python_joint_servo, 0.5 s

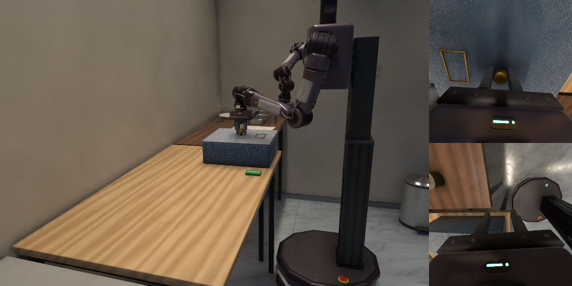R joints 86 66 -121 139 -63 -34 65, 279 -225 927, 14 0 -99, -99 0 -14, 45. L joints 12 -7 -30 92 1 -106 -61, 455 1 916, 0 0 -100, 100 -1 0, 31. Torso joints 831. Base. Camera 58 1607 1333, 31 -91 -27, -95 -31 -4
right.servo_j([1.502, 1.161, -2.114, 2.419, -1.102, -0.593, 1.135])
right.gripper.move(0.045)
left.servo_j([0.212, -0.117, -0.523, 1.609, 0.016, -1.851, -1.058])
left.gripper.move(0.031)
torso.move(0.831)
base.move(0.000, 0.000, 0.000)

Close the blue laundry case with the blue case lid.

right.servo_j([1.503, 1.160, -2.114, 2.418, -1.103, -0.591, 1.135])
left.servo_j([0.208, -0.116, -0.522, 1.605, 0.015, -1.844, -1.058])
left.gripper.move(0.066)
